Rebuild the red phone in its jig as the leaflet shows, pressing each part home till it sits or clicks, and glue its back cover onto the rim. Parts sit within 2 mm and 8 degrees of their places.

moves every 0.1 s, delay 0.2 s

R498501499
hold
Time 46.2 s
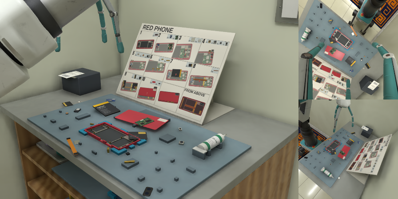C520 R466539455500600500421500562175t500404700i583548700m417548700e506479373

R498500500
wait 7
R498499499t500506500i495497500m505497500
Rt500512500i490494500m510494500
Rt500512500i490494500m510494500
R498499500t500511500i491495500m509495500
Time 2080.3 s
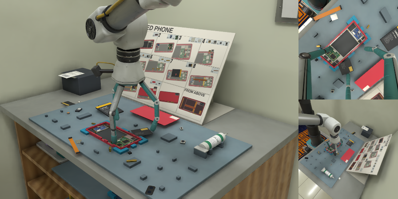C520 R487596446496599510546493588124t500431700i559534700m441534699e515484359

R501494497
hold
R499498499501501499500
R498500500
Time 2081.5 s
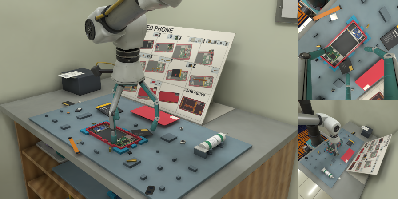C520 R488596446496599511547492588124t500431700i559534700m441534699e515484358

hold
hold
hold
hold
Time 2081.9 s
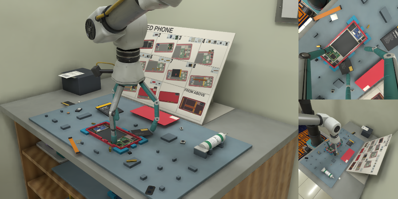C520 R487596446496599510546493588124t500432699i559534700m441534699e515484359

hold
hold
hold
hold
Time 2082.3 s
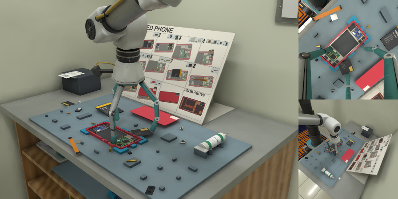C520 R487596446496599510546493588124t500432699i559534700m441534699e515484359

hold
hold
hold
hold
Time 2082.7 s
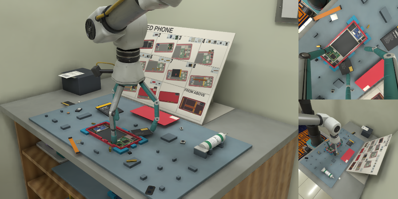C520 R487596446496599510546493588124t500432699i559534700m441534699e515484359

hold
Rt500500501
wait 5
R500503498502503498500
R501502497503505497500
R501502497503505497500
R500502497t500501500
hold
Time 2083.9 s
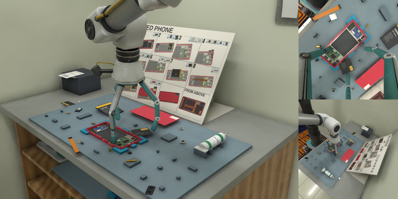C520 R488595446497599511549492587124t500431700i559534700m441534699e515485358

hold
hold
R499499499501500500500
R499496499
R499495499
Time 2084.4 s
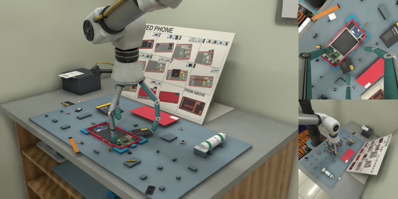C520 R488595445498599512550491586124t500432700i559534700m441534699e515485357

hold
hold
R498500500
R498505500499500500500
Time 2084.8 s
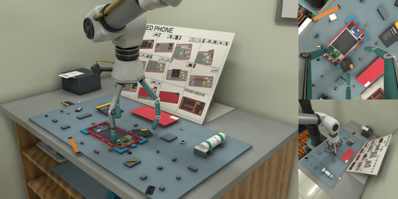C520 R488594445498599512550490586124t500432700i559534700m441534699e515484356

R498509500499499501500
R497510501499497501500
R496507502500494501500
hold
hold
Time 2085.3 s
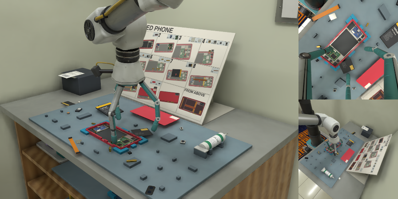C520 R488595445497599512550491586124t500432700i559534700m441534699e515485357

R498505499501499499500
hold
hold
hold
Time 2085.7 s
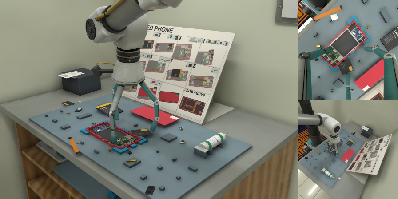C520 R487596446496599510546493589124t500432699i559534700m441534699e515485358

Rt500499500
hold
hold
hold
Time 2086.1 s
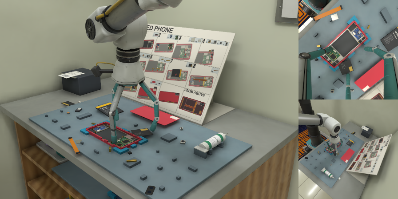C520 R487596446496599510545493589124t500432699i559534700m441534699e515485358

hold
hold
Rt500500501
hold
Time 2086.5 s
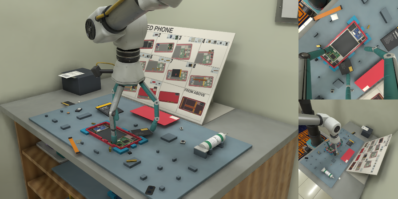C520 R487596446496599510545493589124t500432699i559534700m441534699e515485358

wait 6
Rt500499501
R499504499
R500499498502503498500t500499500
R501495497502506498500
R501494497
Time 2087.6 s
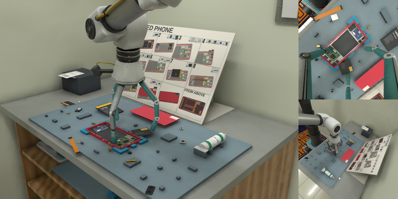C520 R487596446496599510545493589124t500432700i559534700m441534699e515485358

hold
Rt500501500
hold
R498504500
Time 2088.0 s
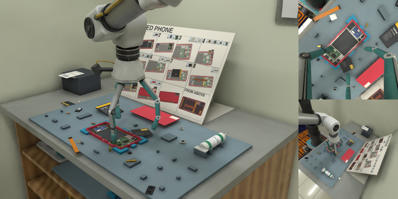C520 R488594445498599511550491586124t500431700i559534700m441534699e515484356

R498509500e500500506
R497510500500497501500e500500507
R496507502500495500500
R496506501500495500500
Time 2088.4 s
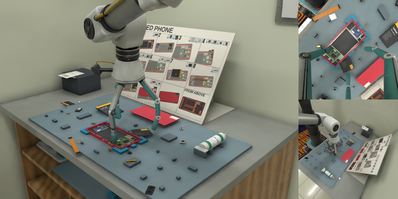C520 R488595445498599512550491586124t500432700i559534700m441534699e515485356

hold
hold
hold
hold
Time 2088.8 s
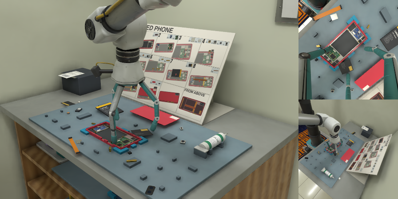C520 R487596446496599510546492589124t500431699i559534700m441534699e515484359

hold
hold
hold
Rt500501501
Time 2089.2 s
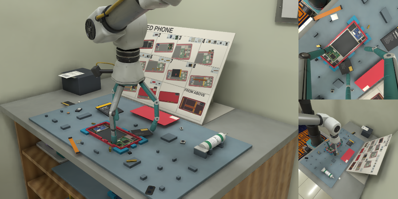C520 R487596446496599510545493589124t500431699i559534700m441534699e515484359

hold
Rt500502501
hold
hold
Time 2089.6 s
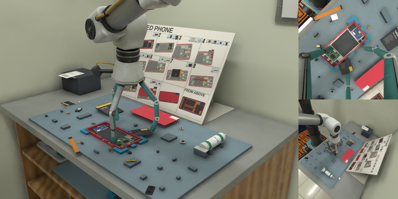C520 R487596446496599510545493589124t500431700i559534700m441534699e515484359

hold
hold
hold
hold
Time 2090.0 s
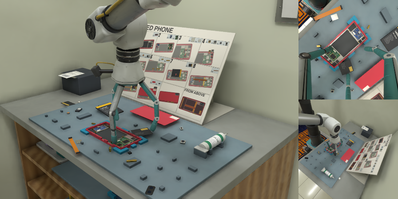C520 R487596446496599510545493589124t500432699i559534700m441534699e515484359

hold
Rt500502500
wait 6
R499503499
R500499498502503499500
R501494497502506498500t500501501
R501493497t500501501
hold
Rt500499500
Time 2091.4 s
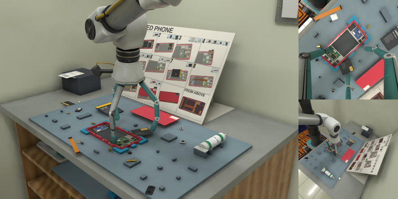C520 R488595446497599511548492588123t500433700i559534700m441534699e515484358

hold
R499505500
R499509500500500501500
R497510501500497501500
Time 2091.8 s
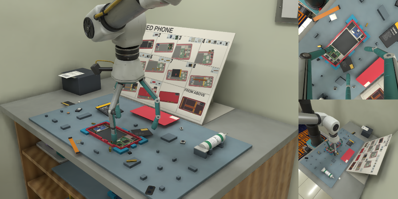C520 R488594445498599512550491586124t500432700i559534700m441534699e515484356

R496507502500495501500
R496506501500495500500
hold
R498505500501499499500
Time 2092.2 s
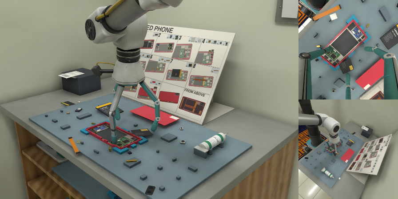C520 R488596446496599511547492588124t500431700i559534700m441534699e515484357

R498505499
hold
Rt500501500
hold
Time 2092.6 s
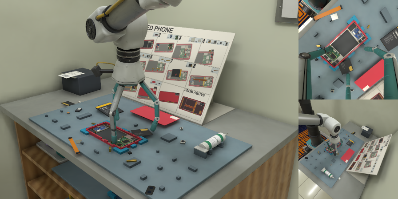C520 R488596446496599510545493589124t500431700i559534700m441534699e515484359

hold
hold
hold
hold
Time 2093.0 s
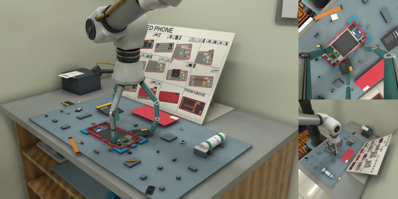C520 R487596446496599510545493589124t500432699i559534700m441534699e515484359

hold
hold
hold
hold
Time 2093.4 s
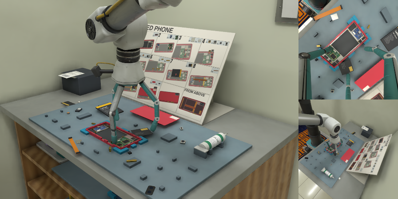C520 R487596446496599510545493589124t500432699i559534700m441534699e515484359

hold
Rt500501501
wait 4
R498503499
R500499498502503498500
R501494497502506498500
R501493497t500500501
hold
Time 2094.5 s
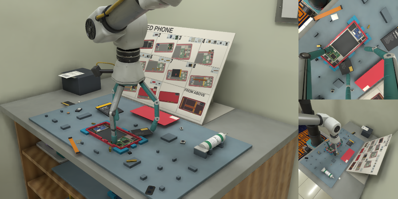C520 R488596446496599510546493589124t500432700i559534700m441534699e515484358

Rt500499500
R498501501t500500499
R498505501
R498509500
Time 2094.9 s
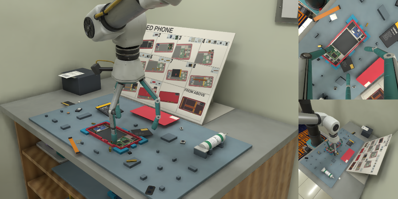C520 R488594445498599512550491586124t500432701i559534700m441534699e515484356

R497509500500497501500
R496507501500495501500
R496506501500495500500
hold
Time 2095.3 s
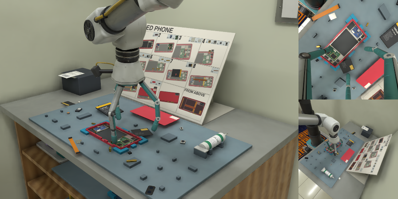C520 R488595445498599512549491586124t500432699i559534700m441534699e515485357

hold
hold
hold
hold
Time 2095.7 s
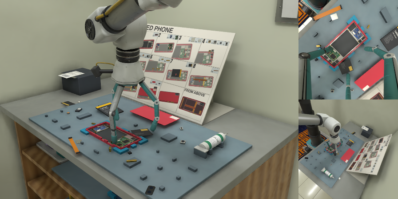C520 R487596446496599510546493589124t500432699i559534700m441534699e515485358

hold
hold
Rt500500501
hold
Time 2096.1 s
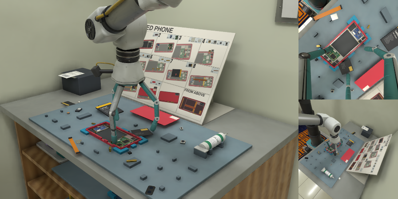C520 R487596446496599510546493589124t500432699i559534700m441534699e515485359

hold
hold
Rt500499501
hold
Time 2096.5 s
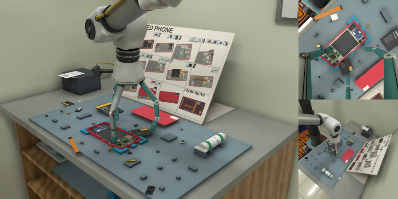C520 R487596446496599510546493589124t500432700i559534700m441534699e515485359

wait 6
Rt500499500
hold
hold
R499504498
R500499497502503499500
R501495496502506498500
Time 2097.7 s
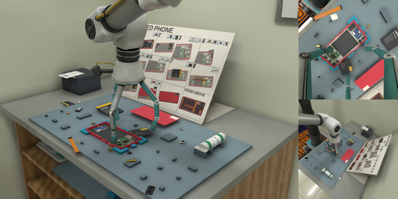C520 R487596446496599510546493589124t500431700i559534700m441534699e515485359

R501494497
Rt500501500
hold
R498500500501500500500
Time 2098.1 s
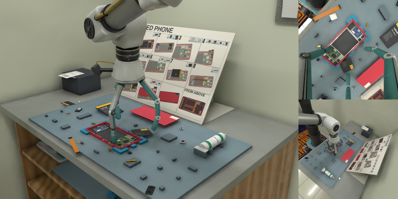C520 R488594445498599511550491586125t500431700i559534700m441534699e515484357

R498504500
R498509499500500501500
R497510500499497501500
R496508501499494500500
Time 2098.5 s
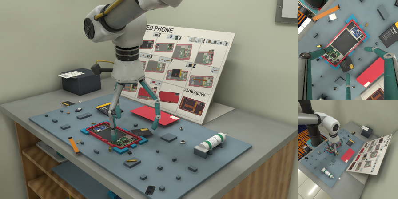C520 R488594445498599512550490586124t500432700i559534700m441534699e515484356

R496506501e500499508
hold
hold
hold
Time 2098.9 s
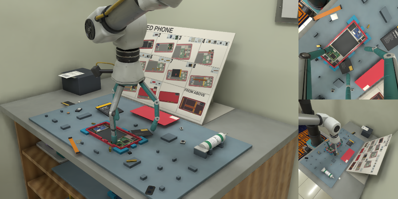C520 R487596446496599510546493589124t500432700i559534700m441534699e515485358

hold
hold
hold
hold
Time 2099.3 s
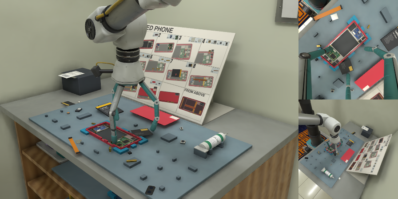C520 R487596446496599510546493589124t500432700i559534700m441534699e515484359

hold
hold
hold
hold
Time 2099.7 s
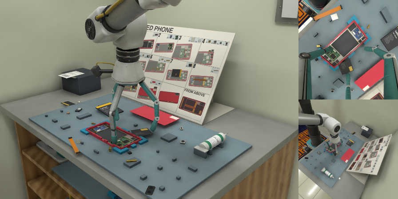C520 R487596446496599510546493589124t500432700i559534700m441534699e515484359

hold
hold
hold
hold
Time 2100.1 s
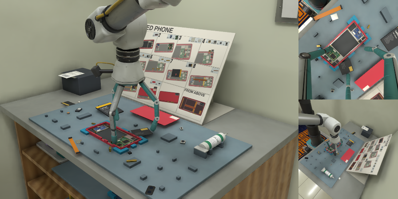C520 R487596446496599510546493589124t500432700i559534700m441534699e515484359

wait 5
R499504499
R500499498502503499500
R501494497502505498500
R501494497503506498500
hold
R499498499
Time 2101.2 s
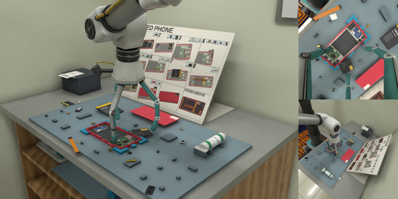C520 R488595446497599511548492587124t500432700i559534700m441534699e515484358

R498500500500500500500
R498504500
R498509500499499501500
R497510500499497501500
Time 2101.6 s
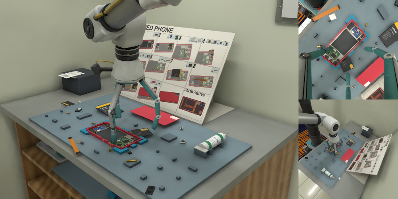C520 R488594445498599512550490586124t500432700i559534700m441534699e515484356

R496508501500494501500
R496506501500495500500
hold
R498505499501499499500
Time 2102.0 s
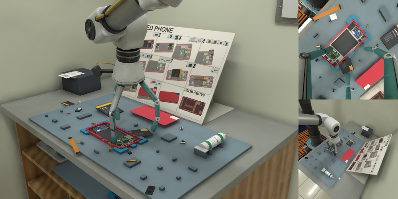C520 R488596446496599511547492588124t500432700i559534700m441534699e515484358

hold
hold
hold
hold
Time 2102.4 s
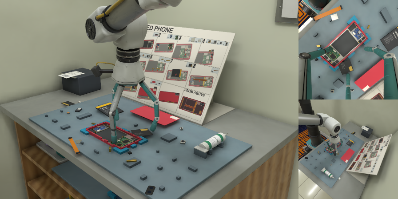C520 R487596446496599510545493589124t500432700i559534700m441534699e515484359

hold
hold
hold
hold
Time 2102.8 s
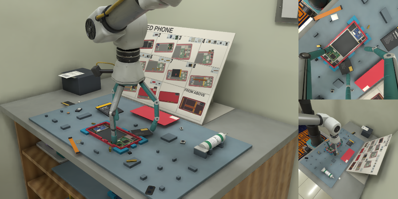C520 R487596446496599510545493589124t500432700i559534700m441534699e515484359

hold
hold
hold
hold
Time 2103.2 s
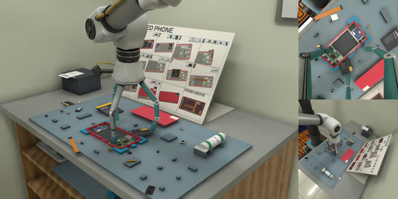C520 R487596446496599510545493589124t500432700i559534700m441534699e515484359

hold
hold
Rt500499500
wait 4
R499504498
R500499498502503498500
R501494497502506498500
R501493497
hold
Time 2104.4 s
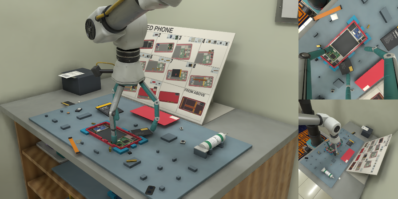C520 R488596446496599510547492588124t500431699i559534700m441534699e515484358

Rt500501500
R498501500
R498505500
R498509500
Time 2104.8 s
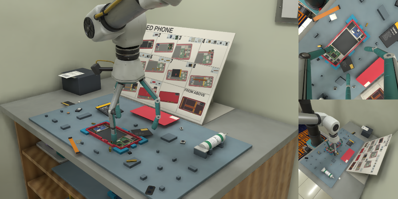C520 R488594445498599512550491586124t500431700i559534700m441534699e515484356

R497510501500497501500
R496507501499495501500
R496506501500495500500
hold
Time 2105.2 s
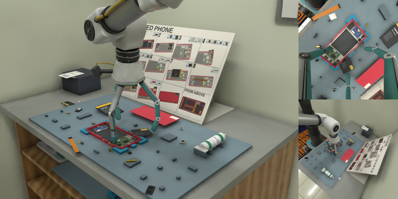C520 R488595446497599512549491587124t500431699i559534700m441534699e515485357

hold
hold
hold
hold
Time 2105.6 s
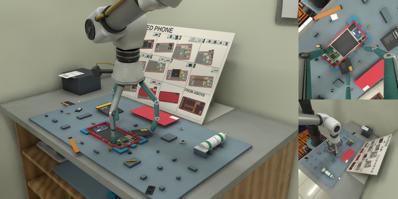C520 R487596446496599510545493589124t500431699i559534700m441534699e515485358

hold
hold
Rt500500501
hold
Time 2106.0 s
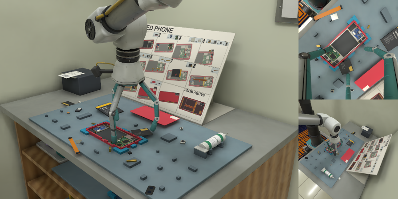C520 R487596446496599510545493589124t500431699i559534700m441534699e515485358

hold
hold
hold
hold
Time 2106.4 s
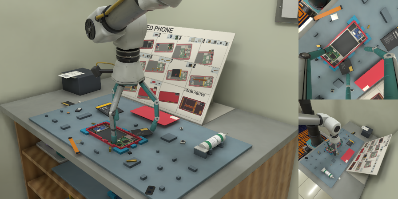C520 R487596446496599510545493589124t500432699i559534700m441534699e515485358

hold
hold
hold
Rt500501501
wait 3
R499504499
R500499498502503499500
R501495497502506498500
R501494497
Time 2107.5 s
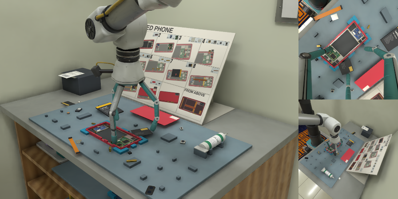C520 R487596446496599510545493589124t500432700i559534700m441534699e515485358

R500495498t500499500
Rt500499499
hold
R498505500
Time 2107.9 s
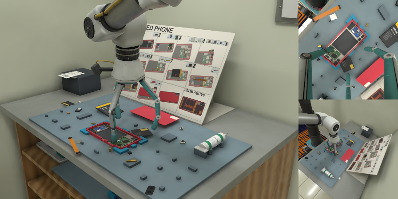C520 R488594445498599511550491586124t500432700i559534700m441534699e515484356

R498509500500500501500e500500506
R497510500500497501500
R496507502500495501500
R496506501500495500500
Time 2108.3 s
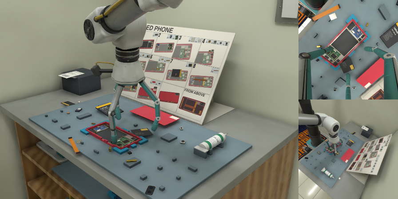C520 R488595445498599512550491586124t500431699i559534700m441534699e515485356

hold
Rt500501501
hold
Rt500502501
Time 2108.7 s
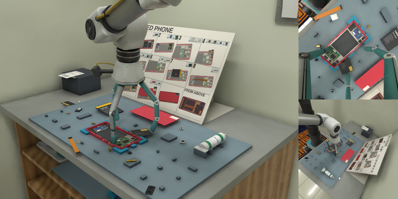C520 R487596446496599510546493589124t500431699i559534700m441534699e515484359

hold
hold
hold
hold
